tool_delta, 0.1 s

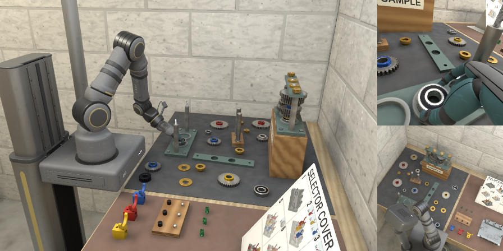R -38 622 1222, 50 81 29, 50 0 -86, 31, tips 14 9 105, 13 67 105, 5 38 53. Base. Camera 1478, 0 41 91, 100 0 0

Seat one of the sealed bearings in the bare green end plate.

R500500499500500500486t500504500i500496500m500500500 B500500500
